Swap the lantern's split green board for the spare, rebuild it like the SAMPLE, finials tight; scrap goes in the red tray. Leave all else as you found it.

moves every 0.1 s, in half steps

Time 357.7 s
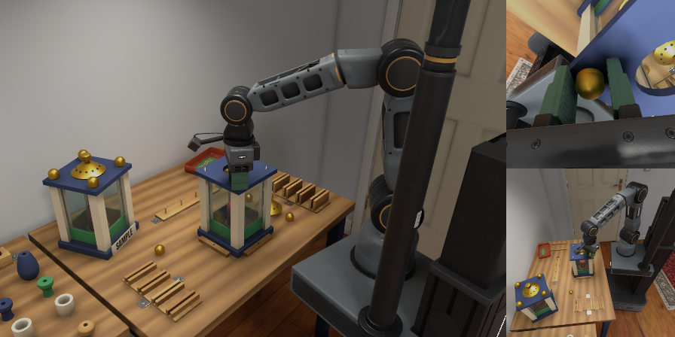C528 R494631475500600500469500595033e574555462

R500498500499380502500
R500498500499378502500
R500500500502378501500
R500500500502378501500
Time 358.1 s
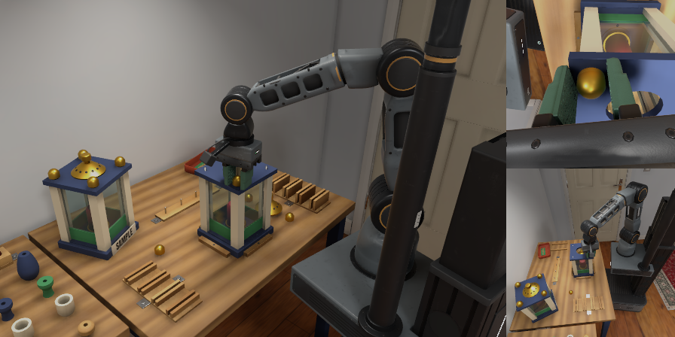C528 R494631475500600500407500536033e574555462

R500500500500380500500
R500500500500380500500
R500500500500378500500
R500500500502378501500
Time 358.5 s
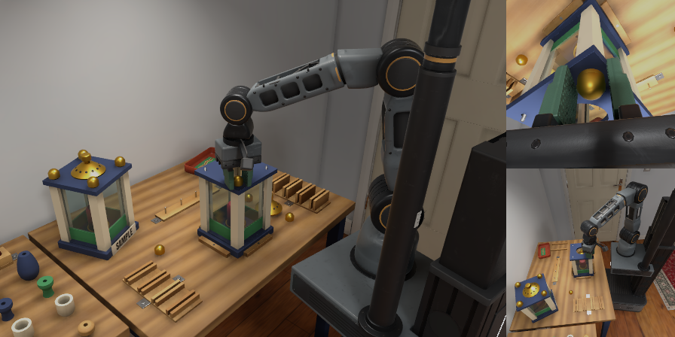C528 R494631475500600500414500450033e574555462

R499500502502380501500
R500500500500380500500
R500500500500380500500
R500500500500378500500
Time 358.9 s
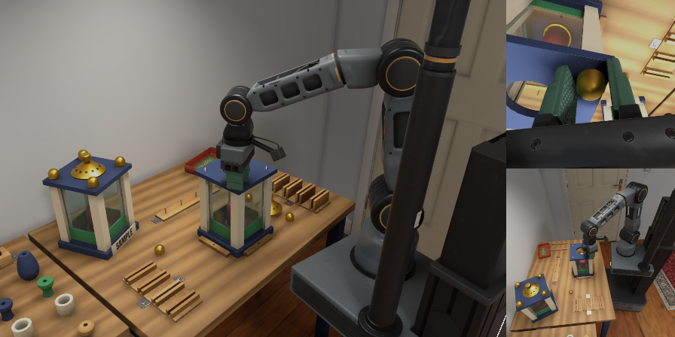C528 R494631475500600500484500401033e573555462

R500500500500378500500
R500500500500380500500
R500500500501380503500
R500500500501378503500
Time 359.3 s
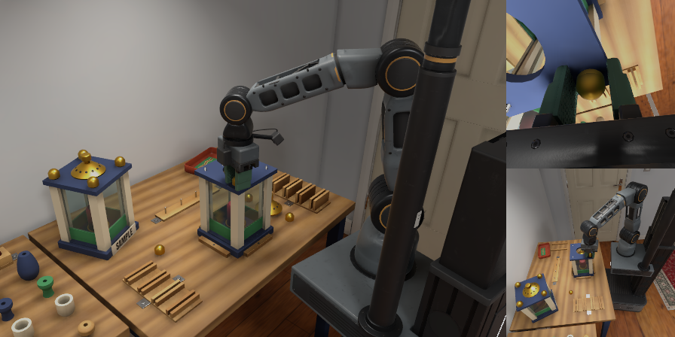C528 R494631475500600500567500426033e573555462

R502500501500378500500
R500500500500380500500
R500500500502380501500
R500500500502378501500
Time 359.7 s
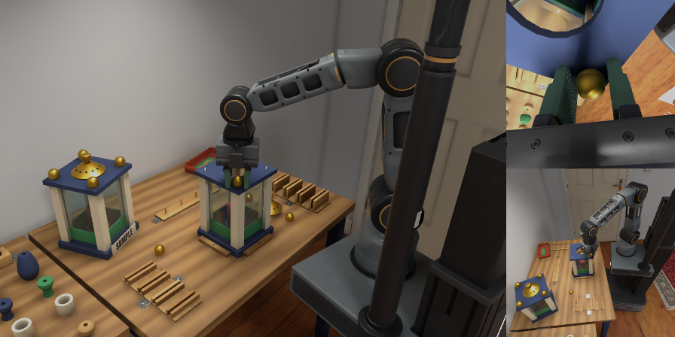C528 R494631475500600500600500506033e573555462

R500500500500378500500
R500500500500380500500
R500500500501380503500
R500498500501406503467
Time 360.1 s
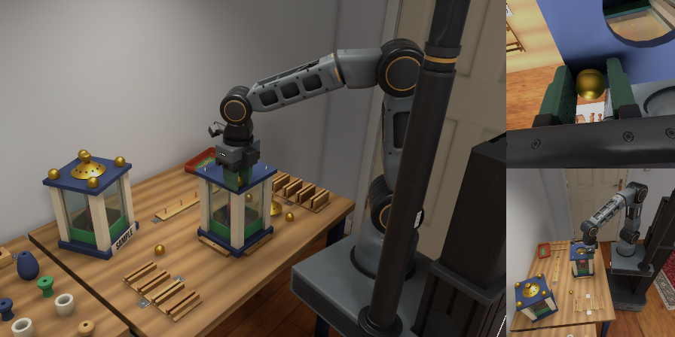C528 R494631475500600500558500582033e574555462

R500498500500452500500
hold
hold
hold
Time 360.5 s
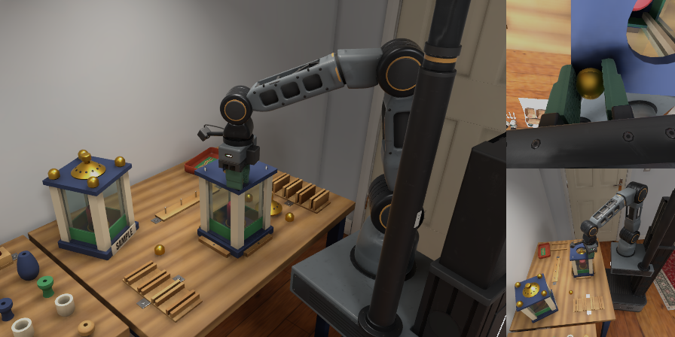C528 R494631475500600500539500592025e574555462

hold
R500500500500526500500
R500500500500570500500
R500500500500600500500
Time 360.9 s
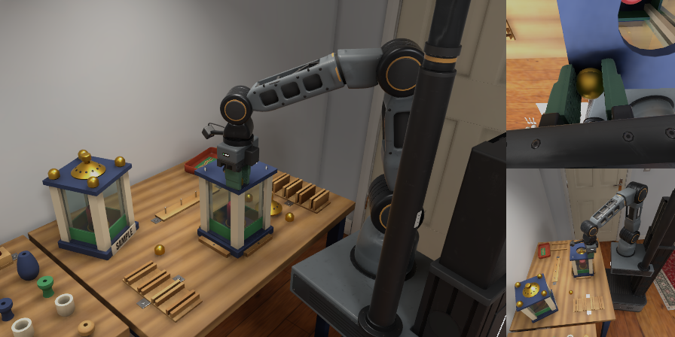C528 R494631475500600500560500580025e574555462

R502500501498610499500
R502500501498612499500
R502500501498614499500
R502500501500614500500
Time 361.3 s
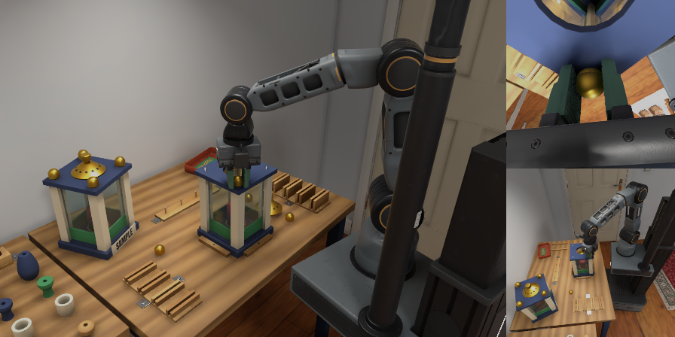C528 R494631475500600500599500511025e574555462

R502500501498612499500
R502500501498612499500
R502500501499614497500
R502500501499614497500
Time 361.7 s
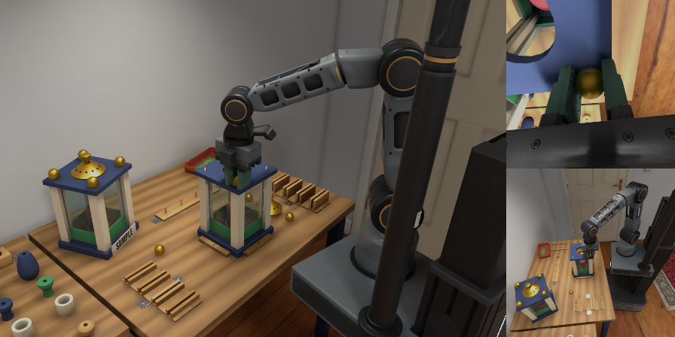C528 R494631475499600500575501434025e574555462

R502500501499612497500
R502500501498612499500
R502500501498614499500
R502500501498616499500
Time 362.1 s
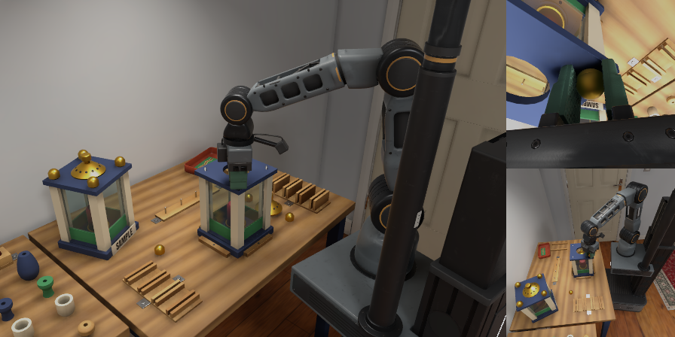C528 R494631475500600500503500400025e574555462

R500500500498616499500
R499500502498616499500
R499500502500614500500
R501500503500616500500
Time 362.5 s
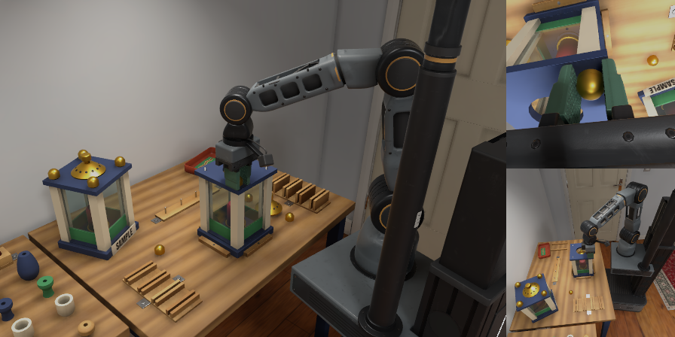C528 R494631475500600500428500430025e573555462

R502500501500616500500
R502500501498616499500
R502500501498614499500
R502500501500614500500
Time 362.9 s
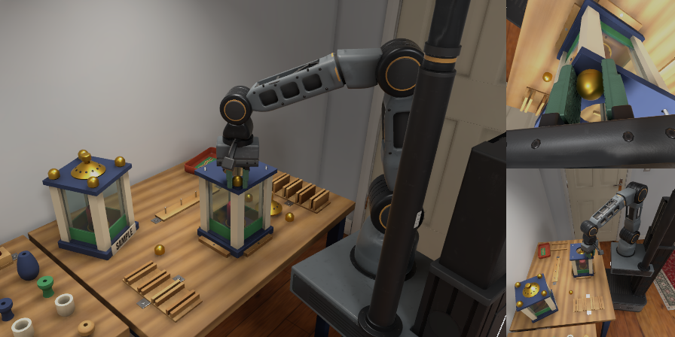C528 R494631475500600500400500506025e573555462

R502500501501616498500
R502500501498616499500
R502500501498616499500
R502500501500600500500
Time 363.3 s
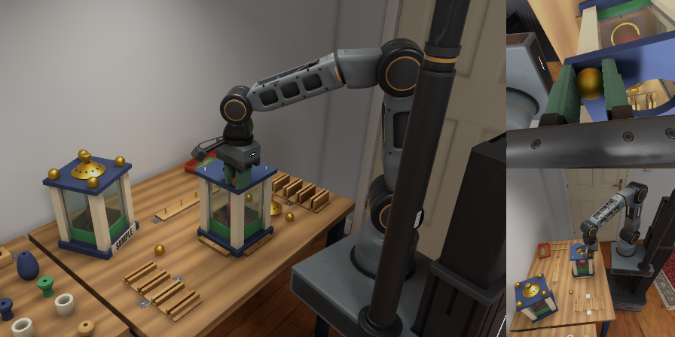C528 R494631475500600500438500578025e573555462

R500500500500572500500
R500500500500548500500
R500500500500532500500
R500500500500518500500
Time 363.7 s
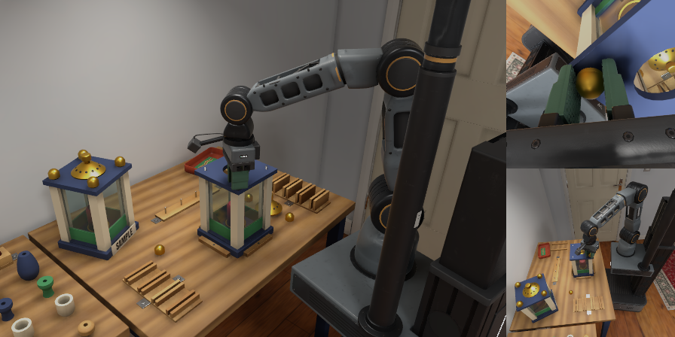C528 R494631475499600500473500596025e574555462

hold
hold
R500500500500502500511
hold
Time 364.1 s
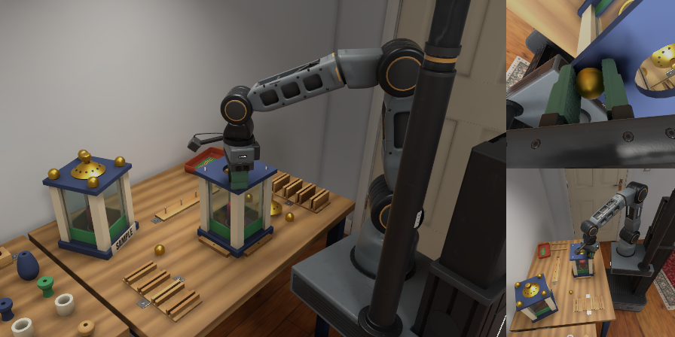C528 R494631475499600500476500597025e574555462

hold
hold
hold
hold
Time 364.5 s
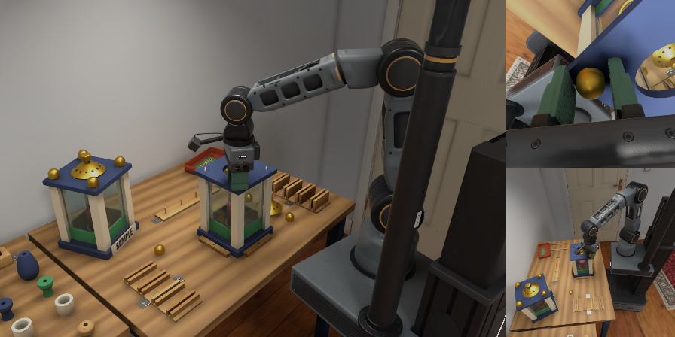C528 R494631475499600500476500597036e574555462

R500494500500498500500
R498464499500492500500
R488438500500482500506
R449454493500456500500
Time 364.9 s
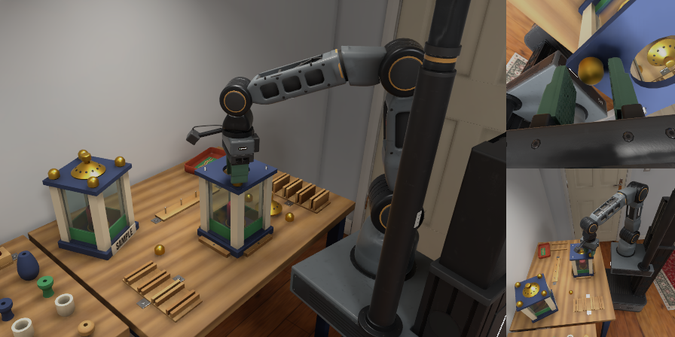C528 R493624475499600500470500595036e575555462

R407496490500430500500
R386540485501418498500
R390566486500414500500
R399582487499414502500
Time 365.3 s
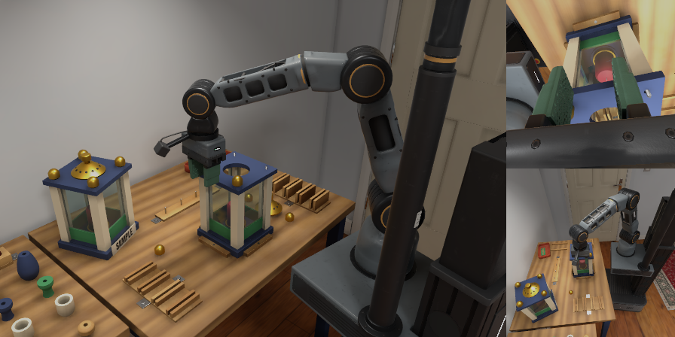C528 R472629473500600500424500565042e554560463

R403592487501414503500
R412602488501414503500
R421608489501414503500
R433610493499418502500
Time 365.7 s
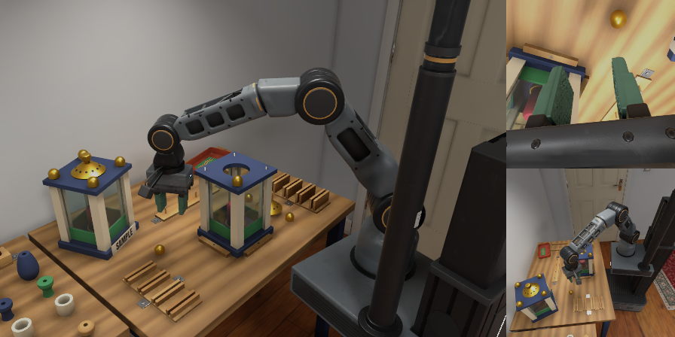C528 R453650471500600500400500508042e533573464

R449610493499422502500
R469594497501436503500
R485570497501454503500
R496538500502474501500
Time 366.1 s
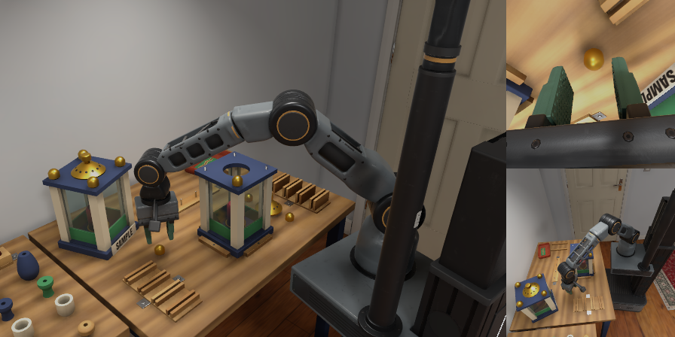C528 R445669470500600500408500462042e522584464

hold
hold
hold
R494524513
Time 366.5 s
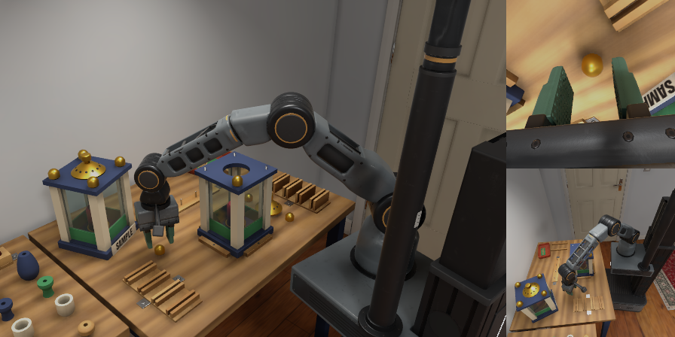C528 R445671470500600501409500458042e522585464

R489548524
R491558521
R497546508
R500526500
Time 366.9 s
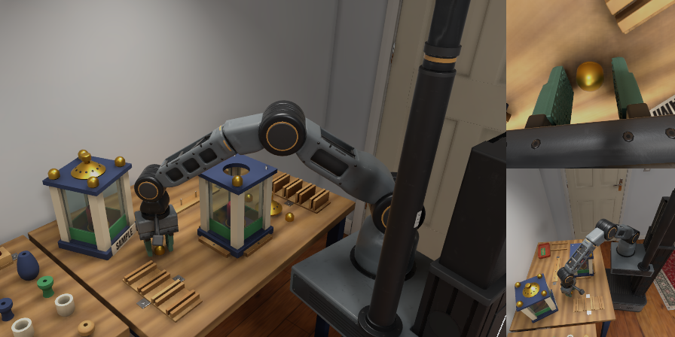C528 R444681473500600500409500458042e518591466

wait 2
R500500500500500500460
R500500500500500500460
R500500500500500500460
hold
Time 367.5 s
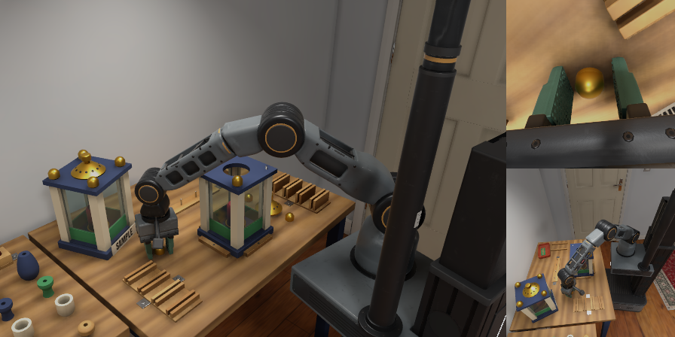C528 R444682473500600501409500458041e518591466

hold
R502500501500500500468
hold
hold
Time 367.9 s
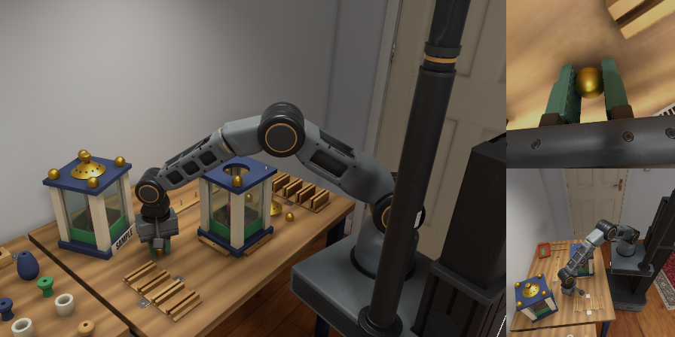C528 R444682473500600501409500458025e518591466

hold
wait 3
R500472500500480500500
R500444500500456500500
R502422501499426502500
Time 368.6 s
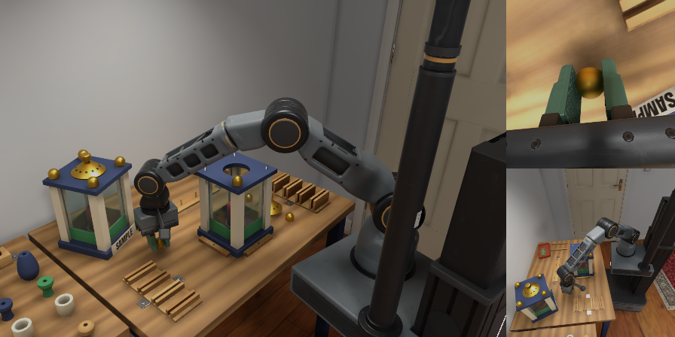C528 R444675473500600500421500439025e519588466

R505416503500400500500
R508412505500388500500
R511414509500386500500
R514416511500386500500
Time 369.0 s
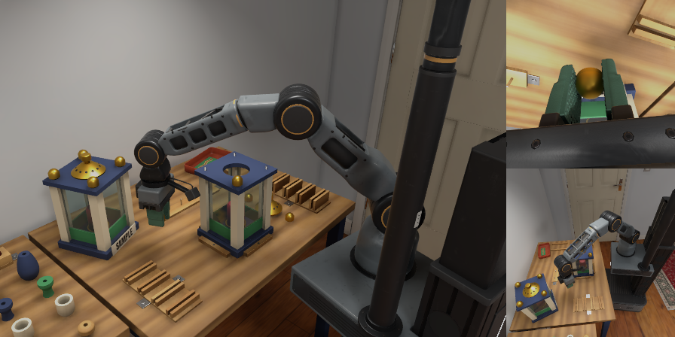C528 R446656475499600500490500400025e525581466

R517416514500386500500
R521416516502386501500
R524418518502386501500
R530420520502384501500
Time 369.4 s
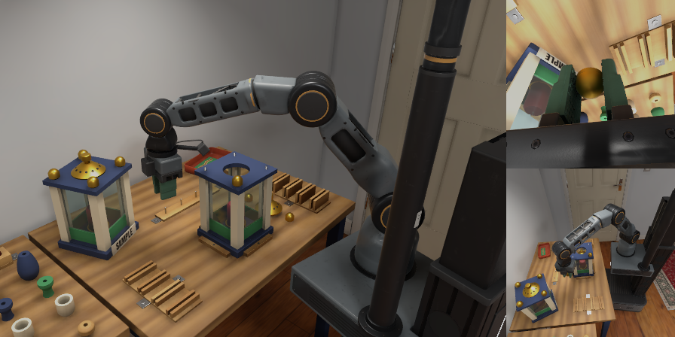C528 R451638478499600500568500426025e532574467

R534422522500384500500
R539426528501386498500
R543432533502386501500
R551440535502384501500
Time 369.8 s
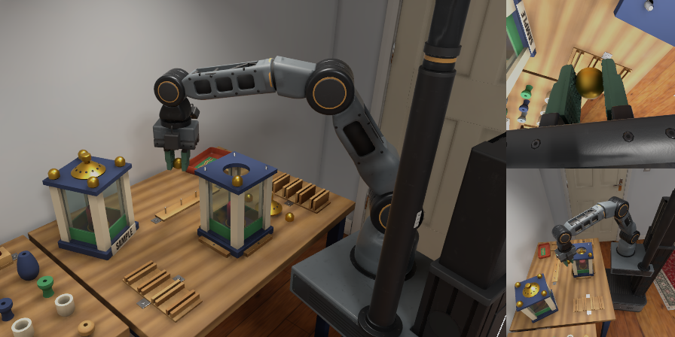C528 R459623484499600500600501502025e541567468

R556450539500386500500
R558474542500388500500
R557498541502394501500
R541520529502412501500
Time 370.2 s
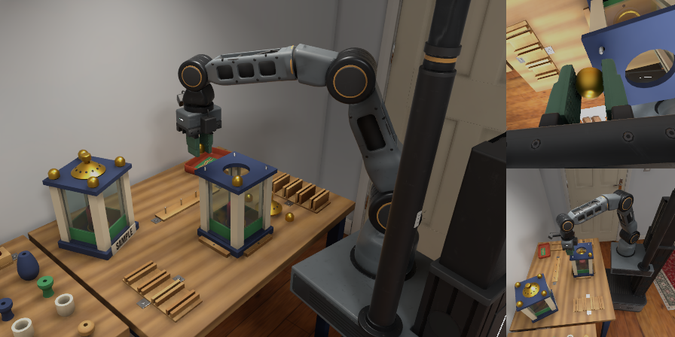C528 R471619492499600500569501573025e552562469

R520532513501434498500
R505524503501464498500
hold
R502500501
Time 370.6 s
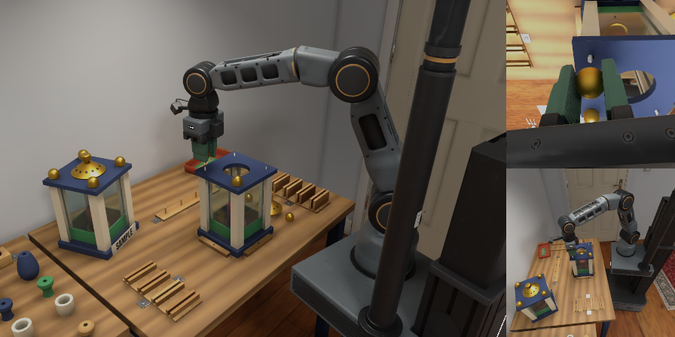C528 R473623493500600500550500586025e553561469

hold
hold
hold
R501514498
R501528498
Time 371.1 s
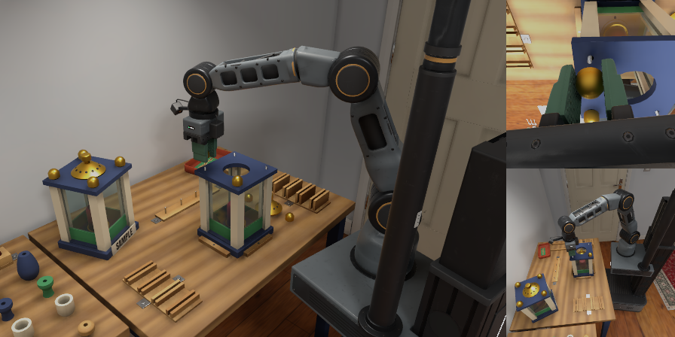C528 R473624493500600500551500586025e553561469

R501528498
R501520498
R500514500
R500512500
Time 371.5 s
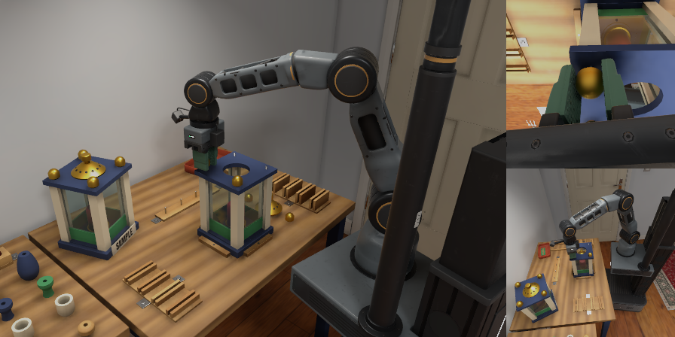C528 R473629493500600500551500586025e552561469

R500508500
hold
hold
R500502500
